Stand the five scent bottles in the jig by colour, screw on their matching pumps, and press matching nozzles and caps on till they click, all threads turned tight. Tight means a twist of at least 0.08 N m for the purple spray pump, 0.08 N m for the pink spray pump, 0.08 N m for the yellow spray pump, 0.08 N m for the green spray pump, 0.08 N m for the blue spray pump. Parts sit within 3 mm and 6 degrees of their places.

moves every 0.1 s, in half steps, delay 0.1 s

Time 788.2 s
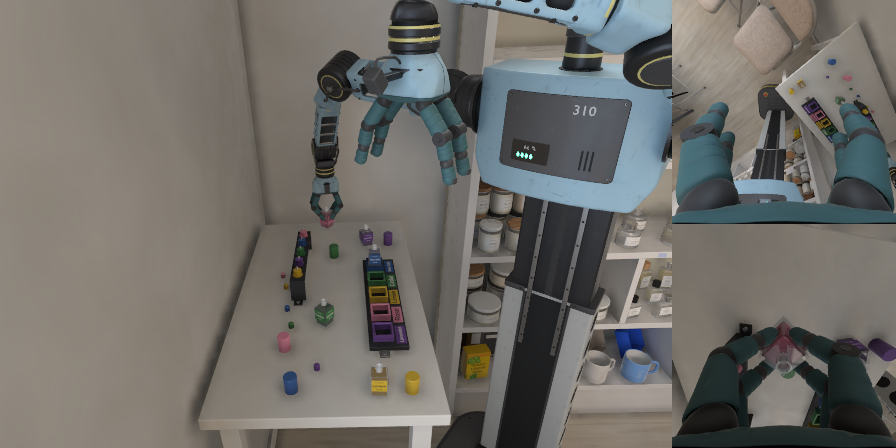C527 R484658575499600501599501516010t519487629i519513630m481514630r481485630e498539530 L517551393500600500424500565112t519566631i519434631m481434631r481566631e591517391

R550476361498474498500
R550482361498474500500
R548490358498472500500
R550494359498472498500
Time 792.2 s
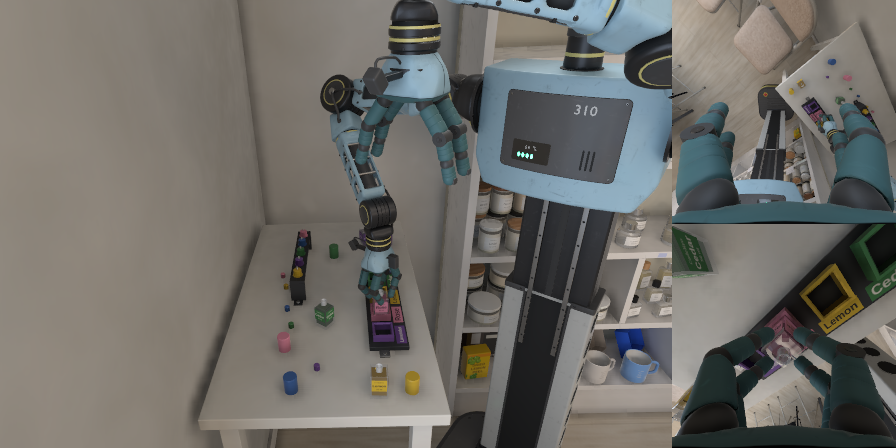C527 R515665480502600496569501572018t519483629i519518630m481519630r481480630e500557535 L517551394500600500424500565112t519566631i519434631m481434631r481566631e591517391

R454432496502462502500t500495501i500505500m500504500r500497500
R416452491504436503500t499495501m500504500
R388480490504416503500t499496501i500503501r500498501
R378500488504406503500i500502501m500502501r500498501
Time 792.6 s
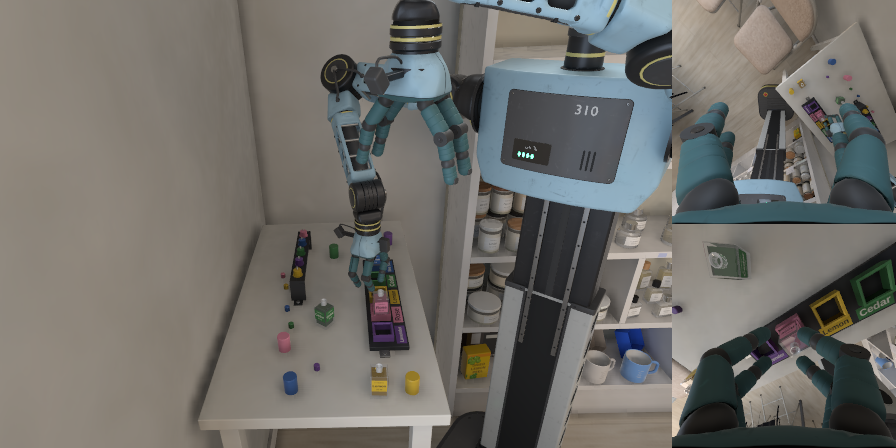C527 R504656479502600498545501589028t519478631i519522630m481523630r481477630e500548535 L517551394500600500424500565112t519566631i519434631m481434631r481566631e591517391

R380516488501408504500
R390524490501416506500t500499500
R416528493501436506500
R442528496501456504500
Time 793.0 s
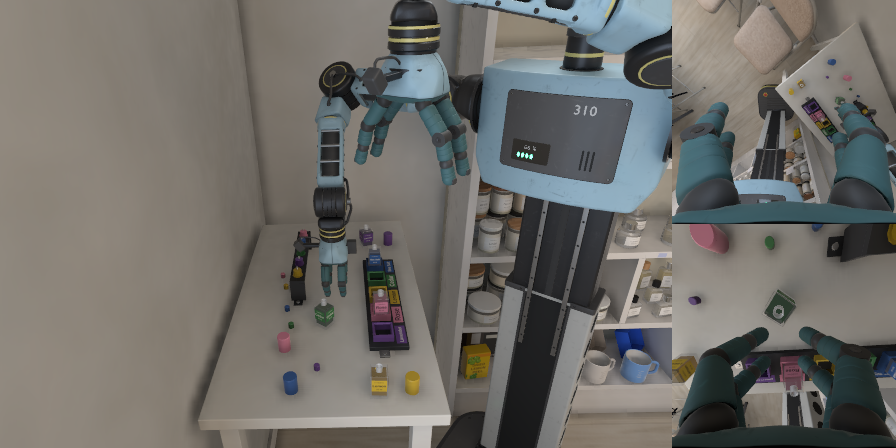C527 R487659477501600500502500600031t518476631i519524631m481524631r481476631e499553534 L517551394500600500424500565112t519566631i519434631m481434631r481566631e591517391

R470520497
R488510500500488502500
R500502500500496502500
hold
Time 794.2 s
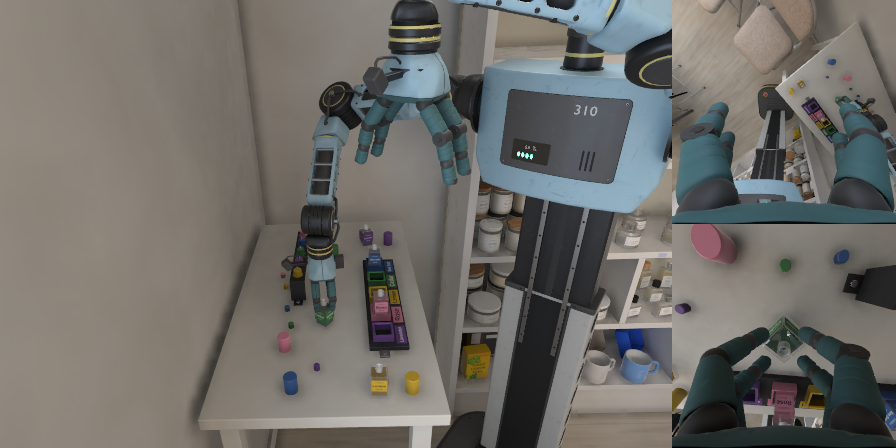C527 R481670476500600500489500599023t518481631i519521631m481520631r481479631e499566532 L517551394500600500424500565112t519566631i519434631m481434631r481566631e591517391

R504528501t500505500i500495500m500494500r500506500
Rt500499500i500495500r500505500
Rt500507497i500490496m500489496r500510496
Rt500514494i500481491m500479490r500519491
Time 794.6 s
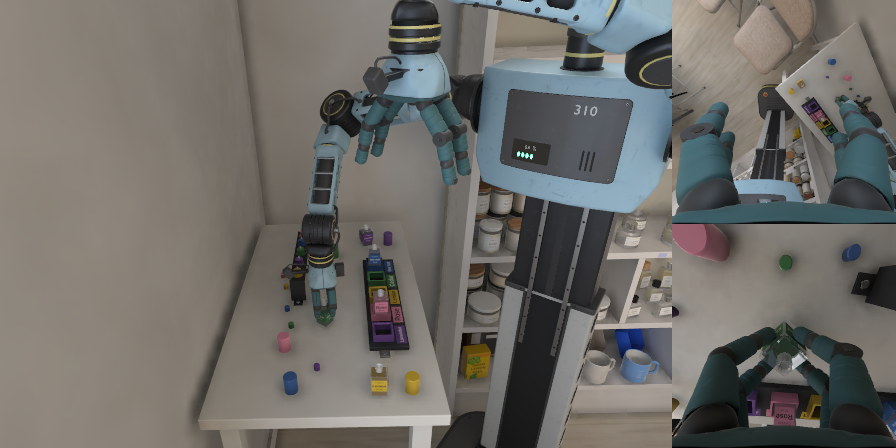C527 R481674476500600500489500599016t518484631i519516631m481516631r481484631e499569531 L517551394500600500424500565112t519566631i519434631m481434631r481566631e591517391

Rt500521490i500472484m500470483r500529484
R502496500i500472485m500471483r500529484
R504478503498498500500i500472484m500471483r500528484
R511458508498496500500t500519491m500470483r500529484
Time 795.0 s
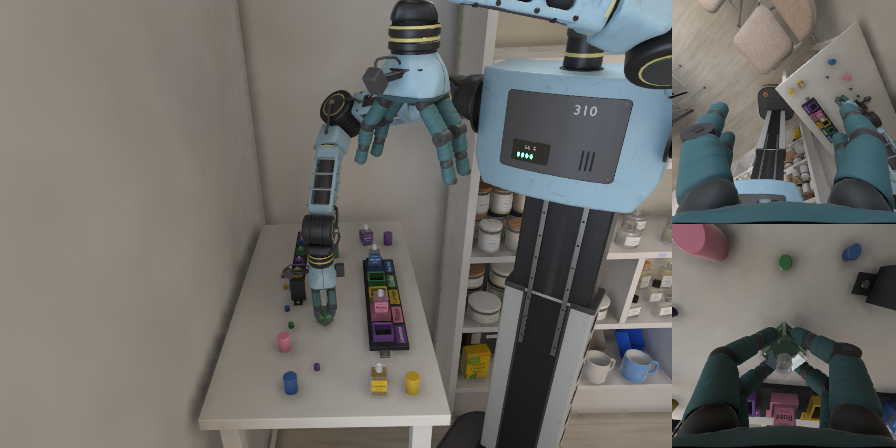C527 R481674476500600500489500599011t519487629i519514630m481514630r481486630e499568531 L517551394500600500424500565112t519566631i519434631m481434631r481566631e591517391

R529440530500486500500i500471483m500470482r500529483
R552432552500478500500t499520490m500469481r500530482
R572434576500466500500t499521489i500468480m500467479r500532480
R585440591500458500500
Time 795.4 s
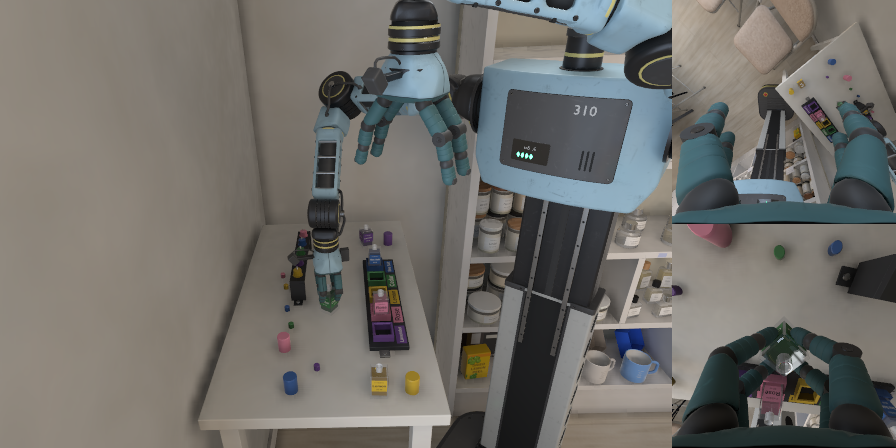C527 R487664483499600499479501598011t519487629i519514630m481514630r481486630e499552534 L517551394500600500424500565112t519566631i519434631m481434631r481566631e591517391

R592452598502452500500
R595462603502450498500
R597474603502450498500
R599484603500452498500
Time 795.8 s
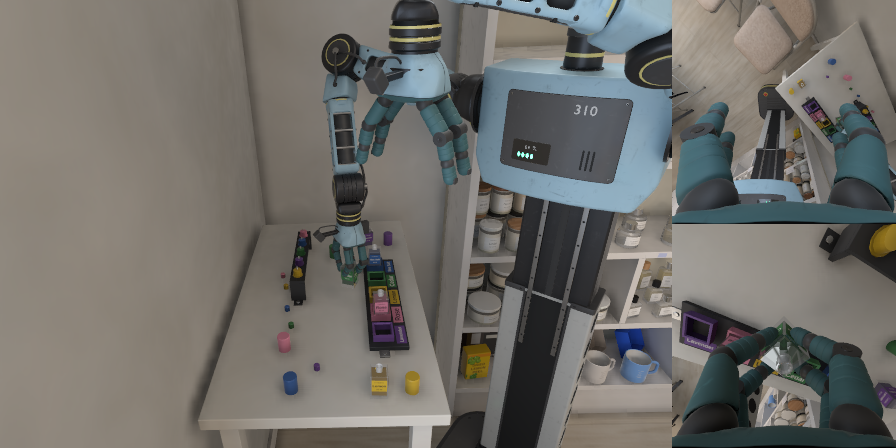C527 R501657500499600500452500588011t519487629i519514630m481514630r481486630e502533534 L517551394500600500424500565112t519566631i519434631m481434631r481566631e591517391

R594504596500456498500
R584524586500464498500e526510535
R562540562500474498500e520540538
R538546535500482498500e509550530
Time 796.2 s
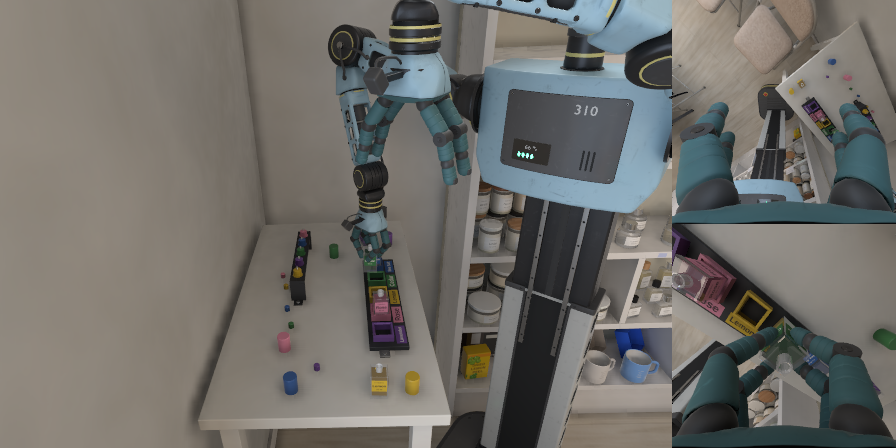C527 R514659513499600499436500576011t519487629i519514630m481514630r481486630e506531536 L517551394500600500424500565112t519566631i519434631m481434631r481566631e591517391

R520534516
R509518504502494500500
R504504501502498500500
hold
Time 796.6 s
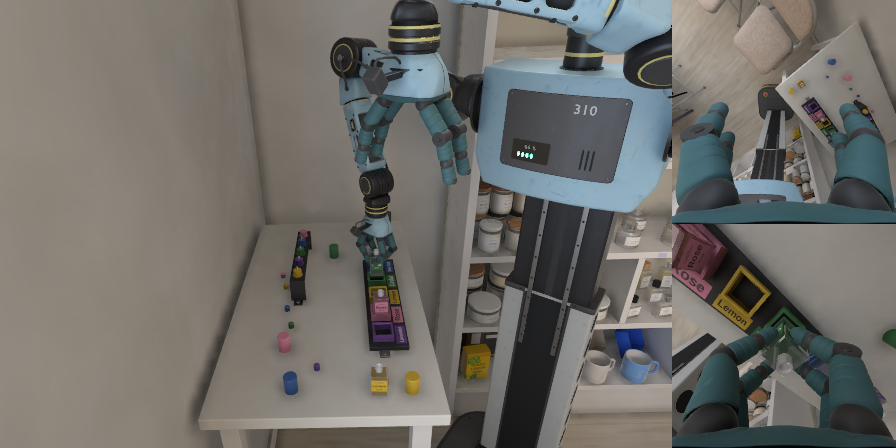C527 R517664516500600500431500572011t519487629i519514630m481514630r481486630e507538540 L517551394500600500424500565112t519566631i519434631m481434631r481566631e591517391

hold
hold
R502504500500498500500
R502510500500496500500
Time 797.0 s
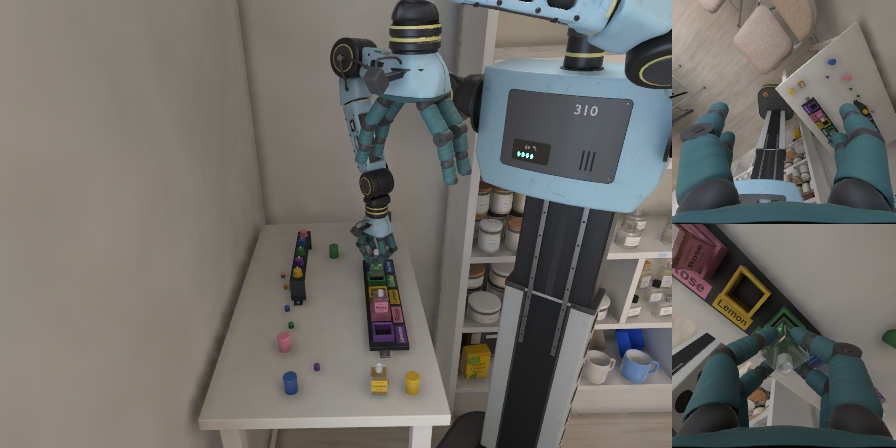C527 R517664516500600500431500572011t519487629i519514630m481514630r481486630e507537540 L517551394500600500424500565112t519566631i519434631m481434631r481566631e591517391

R502522500
R502530500
R502530500
R504526501t499516492i501474486m501474485r501525486
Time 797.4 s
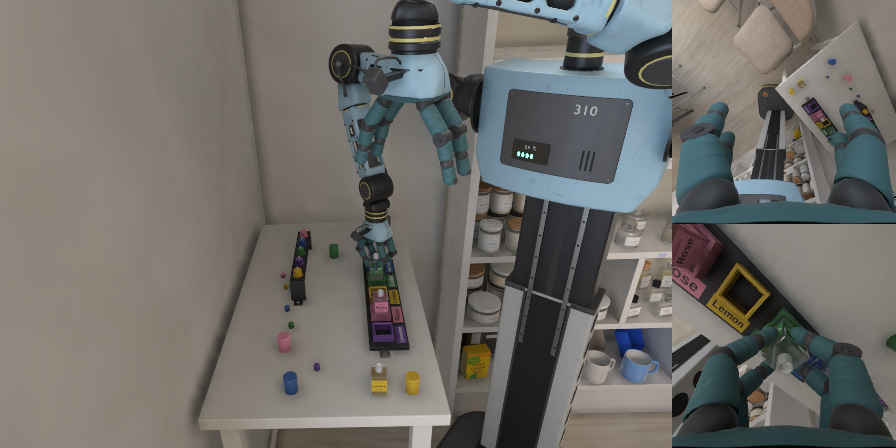C527 R517668516500600500430500571011t519487629i519514630m481514630r481486630e506541540 L517551394500600500424500565112t519566631i519434631m481434631r481566631e591517391

R504516501t500506498i500491496m500490496r500509496
Rt500499500i500501500m500501500r500499500
Rt500497500i500503500m500503500r500497500
Rt500496500i500504500m500504500r500496500
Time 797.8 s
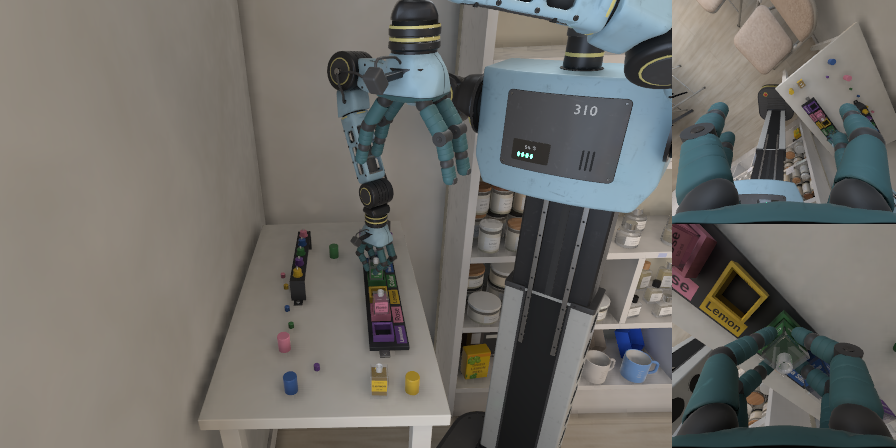C527 R516671516500600500430500571014t519485630i519516630m481516630r481484630e505545540 L517551394500600500424500565112t519566631i519434631m481434631r481566631e591517391

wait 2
Rm500502500
Rt499498500i500501500m500502500r500498500
Rt499497501i500502501m500502501r500498501
Ri500502501m500502501r500498501
Rt500498501i500502501r500498501
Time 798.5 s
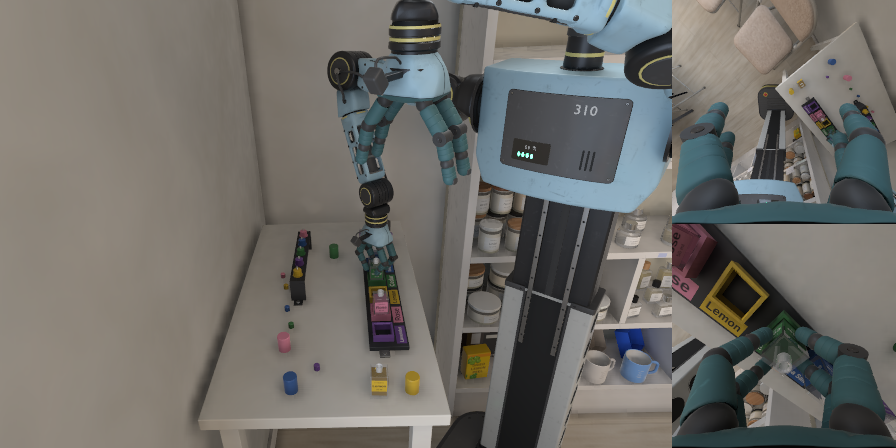C527 R517671516500600500430500571024t519480630i519520630m481521631r481480631e505544540 L517551394500600500424500565112t519566631i519434631m481434631r481566631e591517391

Rm500501500
hold
Rt500499500
R504488501
R504470501
R504448501
R501428504502504500500
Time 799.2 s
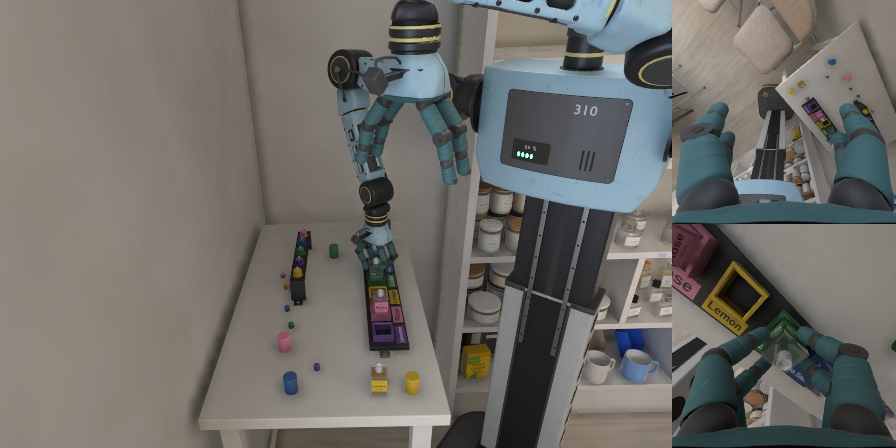C527 R517669516500600500430500571027t519478631i519521631m481522631r481478631e506541540 L517551394500600500424500565112t519566631i519434631m481434631r481566631e591517391

R501426527502518500500t500498500i500503500m500502500r500497500e541416507
R499436563500538500500e562420519
R498456599498560500500i500502500r500498500e576436530
R498478624498580500500e568458531
